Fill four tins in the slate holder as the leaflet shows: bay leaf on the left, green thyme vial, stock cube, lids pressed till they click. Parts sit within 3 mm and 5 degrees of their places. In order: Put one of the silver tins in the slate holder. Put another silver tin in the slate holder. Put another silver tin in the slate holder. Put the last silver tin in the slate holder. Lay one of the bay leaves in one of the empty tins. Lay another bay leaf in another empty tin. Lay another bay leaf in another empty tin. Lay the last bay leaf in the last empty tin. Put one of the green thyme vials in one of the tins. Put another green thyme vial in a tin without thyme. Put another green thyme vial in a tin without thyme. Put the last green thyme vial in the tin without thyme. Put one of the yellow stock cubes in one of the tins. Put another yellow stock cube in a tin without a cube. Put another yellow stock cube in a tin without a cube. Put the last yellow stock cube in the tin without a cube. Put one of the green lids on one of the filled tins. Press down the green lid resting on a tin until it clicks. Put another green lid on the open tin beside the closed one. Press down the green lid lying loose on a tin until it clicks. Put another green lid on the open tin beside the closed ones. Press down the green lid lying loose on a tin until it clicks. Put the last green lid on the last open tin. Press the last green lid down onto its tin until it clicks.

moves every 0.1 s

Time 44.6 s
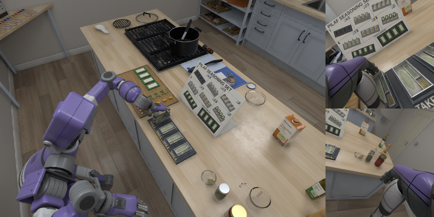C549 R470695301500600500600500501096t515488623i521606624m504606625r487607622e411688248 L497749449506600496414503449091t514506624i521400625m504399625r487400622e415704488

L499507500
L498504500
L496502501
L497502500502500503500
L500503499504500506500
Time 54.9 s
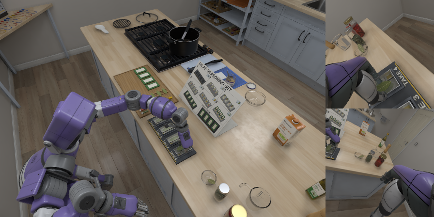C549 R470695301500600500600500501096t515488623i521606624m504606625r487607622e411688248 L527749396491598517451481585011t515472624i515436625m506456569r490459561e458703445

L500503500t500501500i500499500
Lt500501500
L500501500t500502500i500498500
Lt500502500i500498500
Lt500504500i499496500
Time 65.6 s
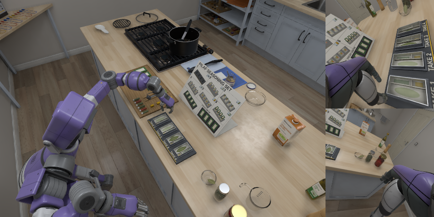C549 R470695301500600500600500501096t515488623i521606624m504606625r487607622e410687247 L504744462491599507405490528019t515477625i515429626m506456574r490459566e415703488

L490500540499482497500
L490500540500481497500
L490500541500481498500
L490500540500482498500
L490500541500482498500
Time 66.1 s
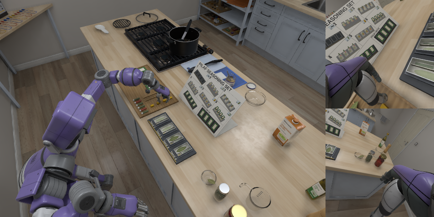C549 R470695301500600500600500501096t515488623i521606624m504606625r487607622e410687247 L498744483494600503400494495019t515477625i515429626m506456574r490459566e404704492

L490500541500481497500
L490500540499481497500
L490501540499482498500
L490503540500482498500
L491506538500482498500
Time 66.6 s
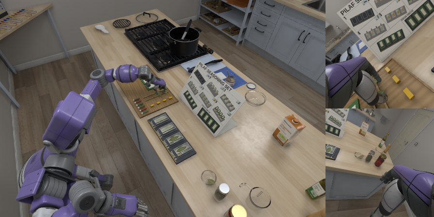C549 R470695301500600500600500501096t515488623i521606624m504606625r487607622e410687247 L493744505498600500408498462019t515477625i515429626m506456574r490459566e397704493

L493511527500487498500
L496514514500492499500
L498510505
hold
hold
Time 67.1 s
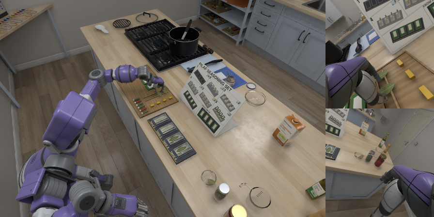C549 R470695301500600500600500501096t515488623i521606624m504606625r487607622e410687247 L491749512500600500414500449019t515477625i515429626m506456574r490459566e395705493

L501506500
L501512500501500499500
L501513500
L500510500t500496500i499504500
L500507500t500494500i499506500
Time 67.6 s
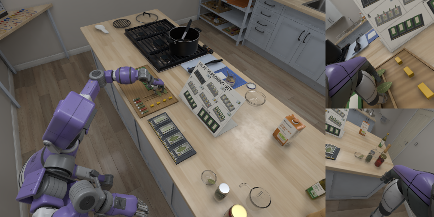C549 R470695301500600500600500501096t515488623i521606624m504606625r487607622e411687247 L491753512500600501414501449018t515476625i515430626m506456574r490459566e395705493

L500504500i500507500
Lt500497499i500505499
Lt501495499i501507498m500500498r500500498
Lm500500497r500500497
Lm500500497r500500497
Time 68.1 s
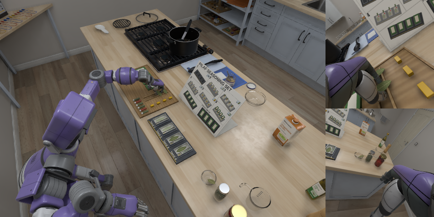C549 R470695301500600500600500501096t515488623i521606624m504606625r487607622e411687247 L491754512501600501414501449011t515472624i515435625m506456573r490459564e395706494

L500499500500501500500t500495499m500500497r500500497
L501490499500503501500m500500497
L501480496500506501500
L503476487500511501500
L504479478501516502500
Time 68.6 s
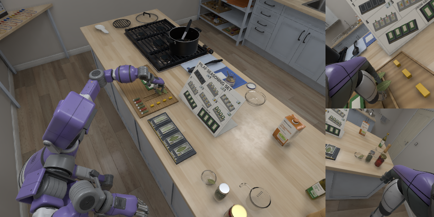C549 R470695301500600500600500501096t515488623i521606624m504606625r487607622e411687247 L492748510499600501410500457011t515471624i515435625m506456569r490459561e395705493

L505486472501518503500
L506493468500518503500
L506498467500518503500
L506499466501518503500
L506500466501518503500
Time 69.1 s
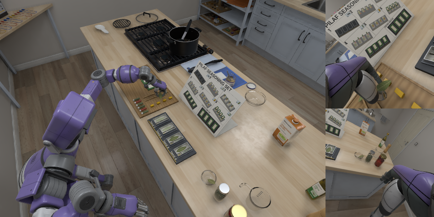C549 R470695301500600500600500501096t515488623i521606624m504606625r487607622e411687247 L494744496495600503401496486011t515471624i515435625m506456569r490459561e399705493

L506500465500518503500
L506500467500518503500
L506500467500518503500
L506500466500518503500e516498496
L506500466500518502500e516497495
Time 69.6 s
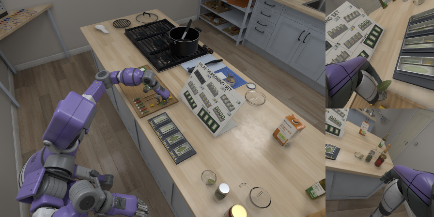C549 R470695301500600500600500501096t515488623i521606624m504606625r487607622e411687247 L498744476491599507403490522011t515471624i515435625m506456569r490459561e407705491

L506500467501517502500
L505501466501518503500
L506501466500518503500
L506500467500518503500
L506500467500518503500
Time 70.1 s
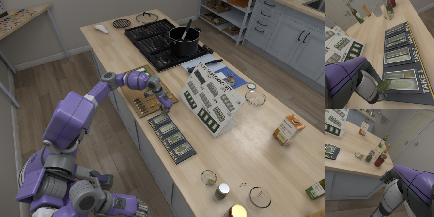C549 R470695301500600500600500501096t515488623i521606624m504606625r487607622e410687247 L501744458489599511416485552011t515471624i515435625m506456569r490459561e417705487

L506500466500518503500
L506500466501518503500t501495499i500504499r500499500e523496487
L505500466501517502500
L505501466501518502500
L505503468500517503500
